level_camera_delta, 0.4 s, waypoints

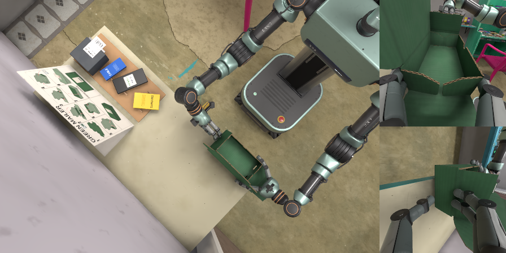R 106 1409 144, 50 65 -57, 54 -75 -39, 34, tips 0 -25 146, 12 29 148, -12 24 147. L 267 1441 -12, -69 27 67, 69 -5 73, 123, tips 0 69 147, 12 -72 147, -12 -71 147. Base. Camera 2337, 0 99 13, 100 0 0

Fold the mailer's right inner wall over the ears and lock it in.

R487497515490500488497i500495499m500500500 L483501520500502500485t500489503i500511504m500511503 B500500500
